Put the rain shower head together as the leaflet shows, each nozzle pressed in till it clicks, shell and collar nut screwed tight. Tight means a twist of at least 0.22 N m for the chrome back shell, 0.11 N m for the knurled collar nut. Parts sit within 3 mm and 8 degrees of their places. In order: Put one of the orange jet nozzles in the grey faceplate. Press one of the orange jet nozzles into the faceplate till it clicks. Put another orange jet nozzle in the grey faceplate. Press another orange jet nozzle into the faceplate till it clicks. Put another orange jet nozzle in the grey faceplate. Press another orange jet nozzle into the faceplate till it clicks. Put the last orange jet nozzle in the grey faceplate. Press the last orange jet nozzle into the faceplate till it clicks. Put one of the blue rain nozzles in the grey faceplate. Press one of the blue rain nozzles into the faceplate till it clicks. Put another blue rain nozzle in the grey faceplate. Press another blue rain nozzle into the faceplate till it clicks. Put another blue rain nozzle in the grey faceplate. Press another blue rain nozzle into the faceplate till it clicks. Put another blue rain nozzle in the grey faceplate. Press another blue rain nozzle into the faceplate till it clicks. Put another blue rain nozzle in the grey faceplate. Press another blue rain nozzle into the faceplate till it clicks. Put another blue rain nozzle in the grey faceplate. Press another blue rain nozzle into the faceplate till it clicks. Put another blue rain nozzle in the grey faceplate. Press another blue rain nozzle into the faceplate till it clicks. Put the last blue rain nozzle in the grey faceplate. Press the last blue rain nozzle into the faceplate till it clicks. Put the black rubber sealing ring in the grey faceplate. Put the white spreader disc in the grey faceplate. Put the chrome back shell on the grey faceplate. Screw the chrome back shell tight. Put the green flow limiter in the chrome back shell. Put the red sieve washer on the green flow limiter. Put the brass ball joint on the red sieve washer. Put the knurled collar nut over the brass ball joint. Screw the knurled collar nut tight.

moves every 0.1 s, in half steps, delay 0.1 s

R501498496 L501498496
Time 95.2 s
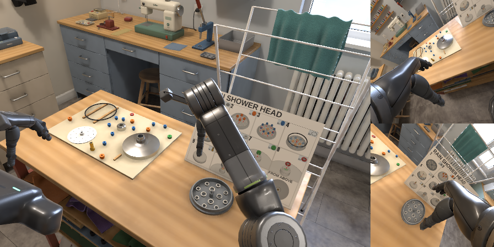C535 R523622397500600500539500592096t515488623i521606624m504606625r487607622l472604602e547614315 L402625386500600500461500408096t515512623i521394624m504394625r487393622l472396602e324614354

Lm500502500
Li498500500m500519499r500511501l500502501
Li496500500m500544485r500542494l502524507
Li495500500m501555462r502564467l506554496
Lm502541456r503551448l507561468
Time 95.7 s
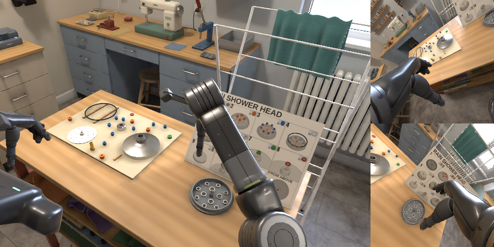C535 R523622397500600500539500592096t515488623i521606624m504606625r487607622l472604602e547614315 L402625386500600500461500408081t515512623i517394624m504438610r488437614l474423609e324614354

Li498500500m502518469r502524456l504538454
Lm501504487r501504479l502511463
Lm500501493l500500484
Li500501500r500499495l501500494
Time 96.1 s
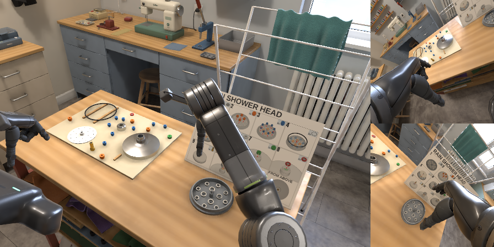C535 R523622397500600500539500592096t515488623i521606624m504606625r487607622l472604602e547614315 L402625386500600500461500408072t515512623i516395624m506456578r490461570l479461562e324614354

R511498488 L493490502t500494501i500506501
R525498475502496500500 L480480507t500489501i500511501
R543500459502492500500 L459476514502504500500t500488501i500515501
R557500446500486500500 L436480523502506500500t500487500i500514500
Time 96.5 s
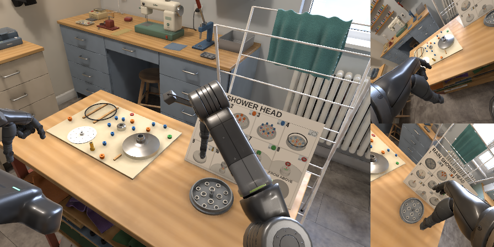C535 R528623393500600500537500593096t515488623i521606624m504606625r487607622l472604602e551616311 L398622388500600500460500409056t515502624i516406625m506456575r490460566l479461559e323616353

R566500436500482500500 L418488531500508500500t500487500i500513500
R569500433500480500500 L408496537500508500500t500487500i500513500
R568500435500482502500 L408512539500508502500t500487500i500513500
R563500439500482502500 L413534536501506502500t500489500i500512500
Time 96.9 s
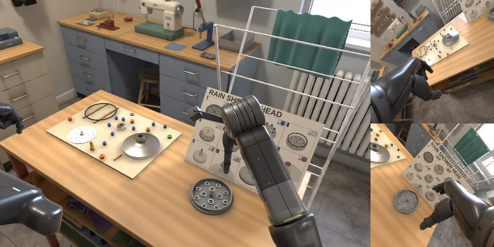C535 R543623378500600501523500597096t515488623i521606624m504606625r487607622l472604602e561620297 L377622397500600500454500411029t515485624i516425625m506457575r490460566l479461559e317625347

R552500451500484500500 L429560528502506500500t500490500i500505500
R541500461498490500500 L448584520500508500500t500493500i499504500
R525498475498496500500 L466596512500508500500t500493499i500510498m500500499r500500499
L478600507502508500500t500501500i499502500m501500500r500500499e480550450
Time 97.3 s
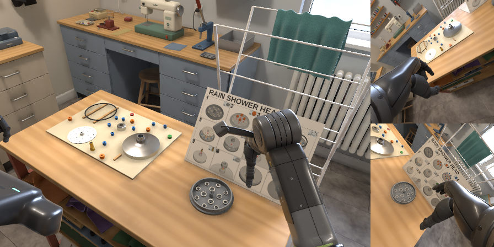C535 R550623372500600500517500599096t515488623i521606624m504606625r487607622l472604602e565622289 L368638401500600500450500414018t515476624i515431625m506457574r490460566l479461559e311636337

Re500506502 L487594503502508500500t500496499i500504499e486546457
L494580500500506500500t501483496i502514496m500500498r500500498l500499498
L500556500500506500500t500499500i500498500m499500500r500500501l500500501
L500540498500504500500r500500501l500500501
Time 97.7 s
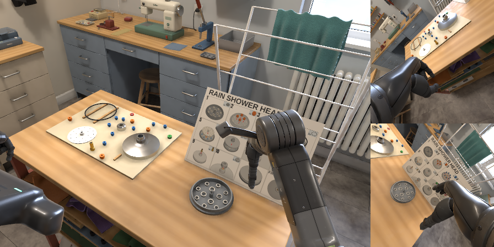C535 R550623372500600500517500599096t515488623i521606624m504606625r487607622l472604602e565623289 L366655402500600500445500416002t516466622i516441623m506457573r490460565l479461558e308643329

L500520498m500500501
L500508498i499496501
hold
hold
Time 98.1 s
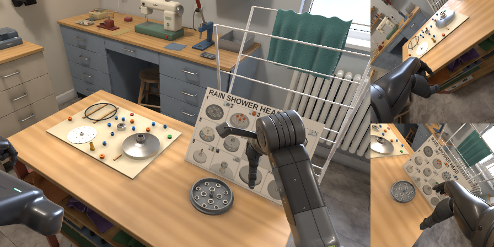C535 R550623372500600500517500599096t515488623i521606624m504606625r487607622l472604602e565623289 L366658402500600500445500417017t515475624i515431625m506457574r490460566l479461560e308644328

hold
hold
R501498496 L501496496
R501496496 L501494496
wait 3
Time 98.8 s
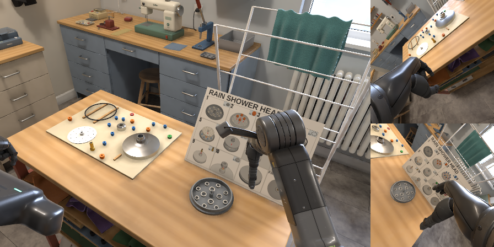C535 R550623372500600500517500599096t515488623i521606624m504606625r487607622l472604602e565623289 L366658401500600500445500417017t515475624i515431625m506457574r490460566l479461560e308644328

B501500499
B504502490
B509504475
B515506458
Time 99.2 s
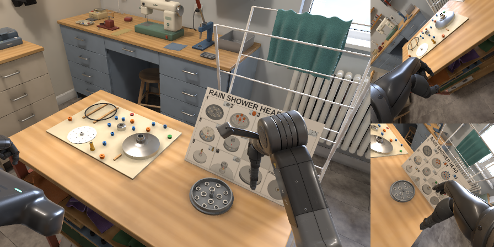C535 R555623368500600500521500598096t515488623i521606624m504606625r487607622l472604602e565623287 L372658407500600500441500419017t515475624i515431625m506457574r490460566l479461560e310644334

R503502503 B521508446
B525509436
B527510431
B528510429
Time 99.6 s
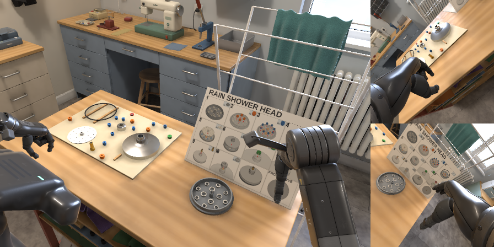C535 R572623355500600500539500592096t515488623i521606624m504606625r487607622l472604602e567623273 L400658427500600500427500432017t515475624i515431625m506457574r490460566l479461560e324644365

B526509432
B522508441
B518507453
B513505467
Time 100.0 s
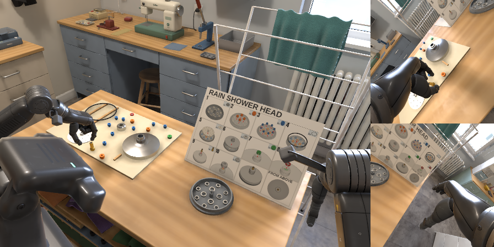C535 R585623341500600500554500584096t515488623i521606624m504606625r487607622l472604602e566623260 L427658440500600500417500445017t515475624i515431625m506457574r490460566l479461560e343644393

B506502485
hold
hold
hold
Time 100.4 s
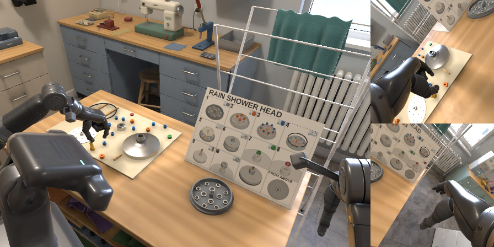C535 R586623339500600500555500584096t515488623i521606624m504606625r487607622l472604602e566623258 L429658441500600500416500446017t515475624i515431625m506457574r490460566l479461560e346644397

hold
hold
hold
hold
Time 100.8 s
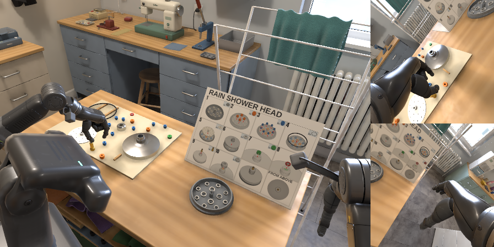C535 R586623339500600500555500584096t515488623i521606624m504606625r487607622l472604602e566623258 L429658441500600500416500446017t515475624i515431625m506457574r490460566l479461560e346644397

hold
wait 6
L502510500
L503526503
L504548501
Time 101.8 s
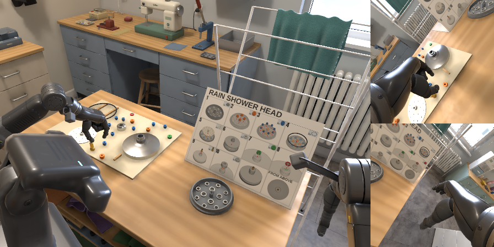C535 R586623339500600500555500584096t515488623i521606624m504606625r487607622l472604602e566623258 L429660441500600500416500446017t515475624i515431625m506457574r490460566l479461560e346644396

L502562499
L500558498
L499542498
L499522498
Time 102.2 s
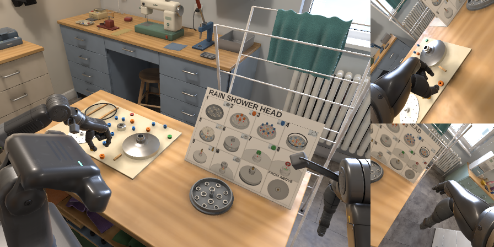C535 R586623339500600500555500584096t515488623i521606624m504606625r487607622l472604602e566623258 L430671442500600500416500446017t515475624i515431625m506457574r490460566l479461560e344645393

L500506498
hold
hold
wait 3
L497518497
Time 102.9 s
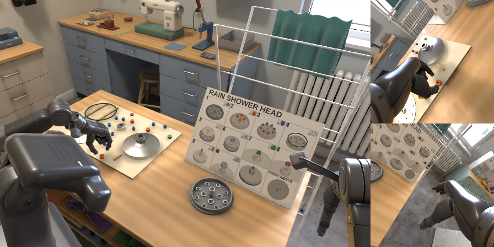C535 R586623339500600500555500584096t515488623i521606624m504606625r487607622l472604602e566623258 L430673441500600500416500446017t515475624i515431625m506457574r490460566l479461560e343645393

L497536497e493512488
L497536497
L499520498
L499510498500498500500
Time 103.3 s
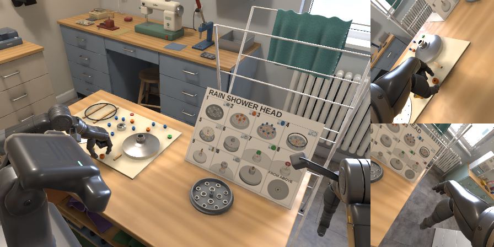C535 R586623339500600500555500584096t515488623i521606624m504606625r487607622l472604602e566623258 L429680441500600500416500446017t515475624i515431625m506457574r490460566l479461560e342647391

hold
hold
Lt500498500i500502500
Lt500496500i500505500
hold
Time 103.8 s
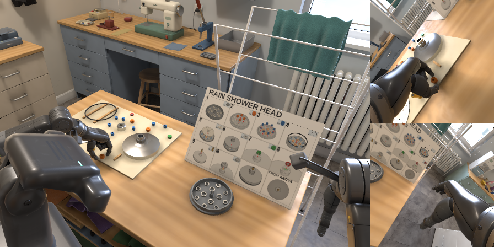C535 R586623339500600500555500584096t515488623i521606624m504606625r487607622l472604602e566623258 L429680441500600500416500445014t515474624i515432625m506457574r490460566l479461560e342647391

Lt500496500i500505500
Lt500497500i500505500
Lt500497500i501505500
Lt500497500i501505500
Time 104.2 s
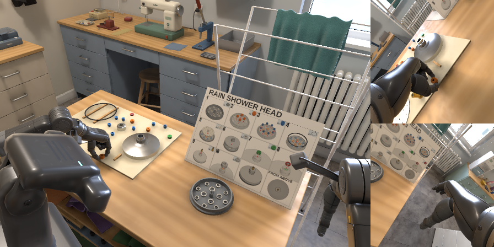C535 R586623339500600500555500584096t515488623i521606624m504606625r487607622l472604602e566623258 L429680441500600500416500445008t515470624i515438626m506457574r490460566l479461560e342647391

Lt500499500i500502499
L500494498t500498499i500503498m500500498r500500498l500500498
L500478498500498500500t500495499i500505499m500500497r500500497
L505458497500496500500l501500497
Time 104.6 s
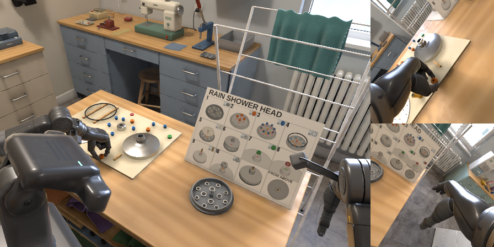C535 R586623339500600500555500584096t515488623i521606624m504606625r487607622l472604602e566623258 L429678441500600500417500444007t515470624i515439626m506457572r490460564l478461558e342647391

L521444489500490500500m500500497r500500498l501499498
L544442480500482500500
L579456466500480500500r500499498
L606474455500480500500
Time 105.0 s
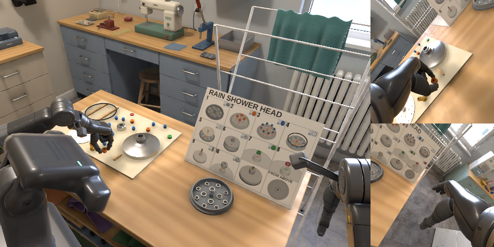C535 R586623339500600500555500584096t515488623i521606624m504606625r487607622l472604602e566623258 L438668438500600500423500436007t515470624i515439626m506457570r490460563l479460556e348642399

L620488448500480502500
L623494446500480500500
Re500500498 L623498446500480498500e617430575
L623498446500478498500
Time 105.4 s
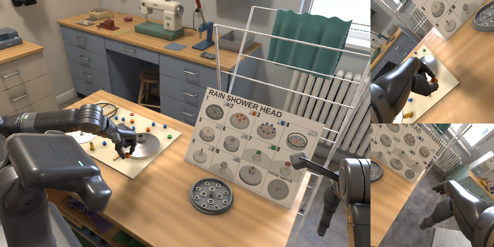C535 R586623339500600500555500584096t515488623i521606624m504606625r487607622l472604602e566623258 L467667426500600500434500425007t515470624i515439626m506457570r490459562l479460556e368628415

L620496448500478500500
L621498446500478500500
L621496446500480498500e660448520
L621496446500480498500
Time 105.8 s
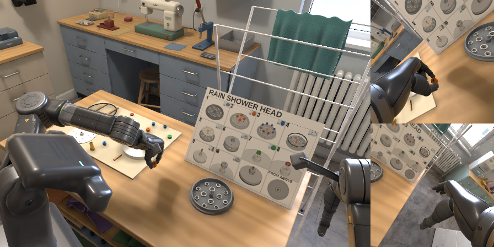C535 R586623339500600500555500584096t515488623i521606624m504606625r487607622l472604602e566623258 L489667416500600500445500416007t515470624i515439626m506457570r490459562l479460556e401616424

L621498446500480498500
L618500447500480500500
L612502450500480500500e644484462
L600508455500480498500
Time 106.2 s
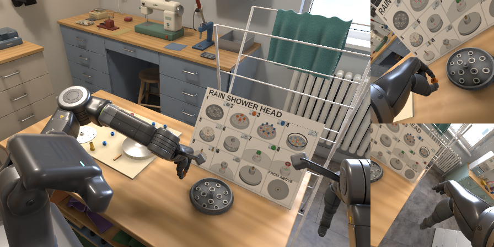C535 R586623339500600500555500584096t515488623i521606624m504606625r487607622l472604602e566623258 L514667405499600499458499409007t515470624i515439626m506457570r490459562l479460556e433611419

L576520468500480498500
L551532478500480498500
L523534489500486498500
L505528497500492498500
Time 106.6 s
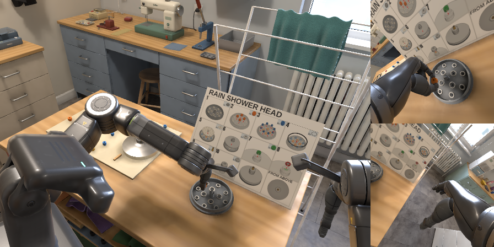C535 R587623339500600500555500584096t515488623i521606624m504606625r487607622l472604602e566623258 L527673400500600500470500404007t515470624i515439626m506457570r490459562l479460556e449614413

L498514501
hold
L496498499
hold
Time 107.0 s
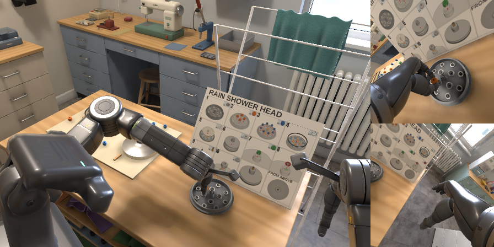C535 R586623339500600500555500584096t515488623i521606624m504606625r487607622l472604602e566623258 L526675400500600500472500404007t515470624i515439626m506457570r490459562l479460556e450615413

hold
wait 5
L496498501
L495498503
hold
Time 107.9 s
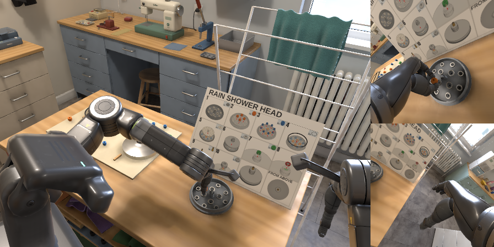C535 R586623339500600500555500584096t515488623i521606624m504606625r487607622l472604602e566623258 L526676400500600500472500404007t515470624i515439626m506457570r490459562l479460556e449615413

hold
L498498500
hold
hold
Lt501496499
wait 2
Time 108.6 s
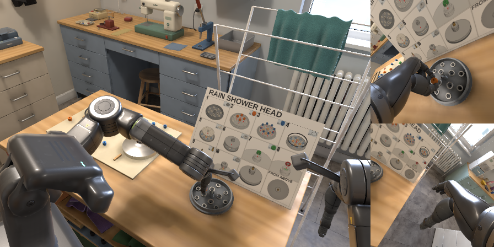C535 R586623339500600500555500584096t515488623i521606624m504606625r487607622l472604602e566623258 L526676400500600500472500404007t515470624i515439626m506457570r490459562l479460556e449615413

hold
hold
hold
L496508499
L496518499
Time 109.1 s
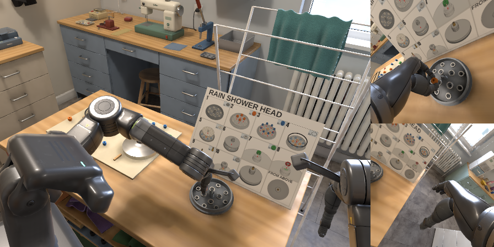C535 R586623339500600500555500584096t515488623i521606624m504606625r487607622l472604602e566623258 L526676400500600500472500404007t516470624i515439626m506457570r490459562l479460556e449615413

L496518499
L496512499
L496510499e505500497
L496508501
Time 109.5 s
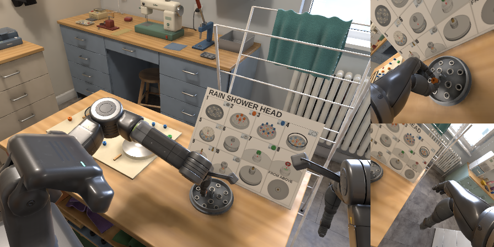C535 R586623339500600500555500584096t515488623i521606624m504606625r487607622l472604602e566623258 L526680400500600500472500404007t516470624i515439626m506457570r490459562l479460556e450617413

L498504501
L498500500500500500500
L498498500
hold
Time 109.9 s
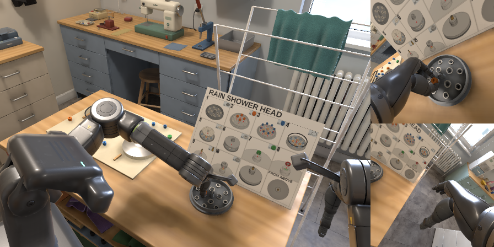C535 R586623339500600500555500584096t515488623i521606624m504606625r487607622l472604602e566623258 L526681400500600500472500404007t516470624i515439626m506457570r490459562l479460556e450617413

Lt500497499i501503499
Lt500499500i500501500
Lt500501500i500499500
Lt500501500
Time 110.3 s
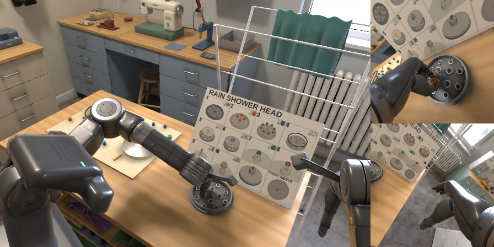C535 R586623339500600500555500584096t515488623i521606624m504606625r487607622l472604602e566623258 L526681400500600500472500404008t516470625i515439626m506457570r490459562l479460556e450617413

Lt500502500i499498500
Lt500503500i499497500
Lt500504500i499494500m500500501r500500501
Lt500502500i500495499m500500502r500500502l500500502
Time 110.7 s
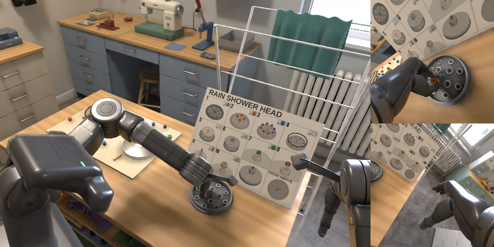C535 R586623339500600500555500584096t515488623i521606624m504606625r487607622l472604602e566623258 L526681400500600500472500404013t515474625i515436626m506457570r490459562l479460556e450617413

Lt500499500
Lt500499500i500499500m500500502r500500502
Lm500500502r500500502l500500501
L498492500m500500502
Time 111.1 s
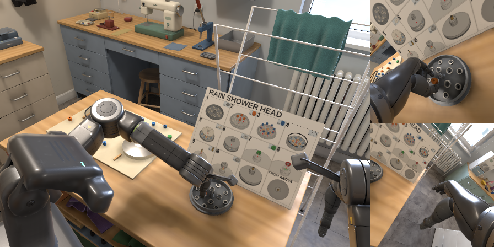C535 R586623339500600500555500584096t515488623i521606624m504606625r487607622l472604602e566623258 L526681400500600500472500404014t516473625i515432626m506457572r490459564l479460558e450617413

L496484499m500500502r500501501l500501501
L491478494r500501501
L486478490
L489486493
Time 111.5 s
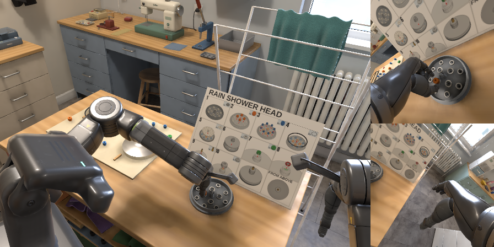C535 R586623339500600500555500584096t515488623i521606624m504606625r487607622l472604602e566623258 L525677399500600500472500404014t516474625i515432626m507457574r490460566l479461559e449615413

L495494497
hold
hold
Lt499497500i500505500
Lt499495500i500507500
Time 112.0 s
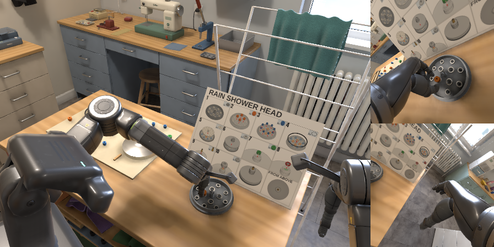C535 R586623339500600500555500584096t515488623i521606624m504606625r487607622l472604602e566623258 L525677399500600500472500404014t515473625i515433626m507457574r490460566l479461559e449615413

Lt500495500i501507500
Lt500495500i501508500
Lt500495500i501507500
Lt500495500i501507500
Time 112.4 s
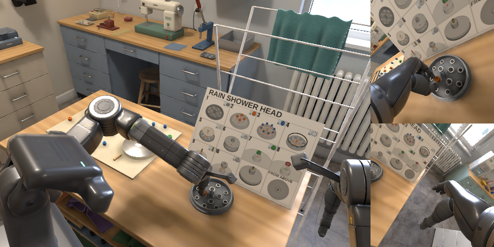C535 R586623339500600500555500584096t515488623i521606624m504606625r487607622l472604602e566623258 L524677399500600500472500404002t515467625i516443626m507457574r490460566l479461559e449615413

Lt500495500i501507499
Lt500495500
Lt500495500
L498500501t500495500
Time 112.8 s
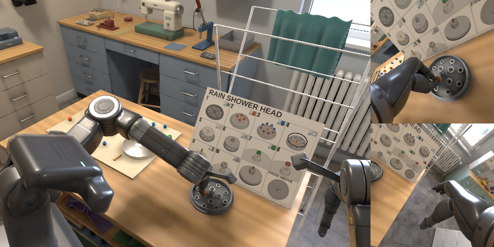C535 R586623339500600500555500584096t515488623i521606624m504606625r487607622l472604602e566623258 L525677399500600500472500404000t515462625i517449626m506457574r490460566l479461559e449615413

L498504500t500496499i500504499
L496510501t501495498i501506498m500500498r500499498l500500499
L496514501m500500497r500500497l501499498
L494516500t500496499i500503499m500500497r500500497
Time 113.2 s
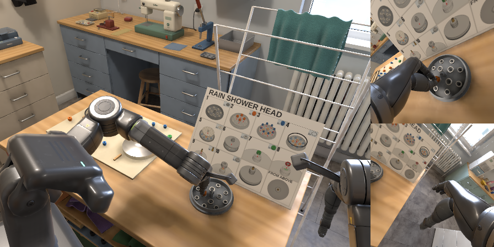C535 R586623339500600500555500584096t515488623i521606624m504606625r487607622l472604602e566623258 L525678399500600500472500404000t515461625i517450625m506457573r490460565l478461559e449615413

L494520500t500496499i500499500m500500499r500500499
Lm500500501r500500501l500500501
Lt500496499l500501501
Li500498501m500500502r500500502l500501501
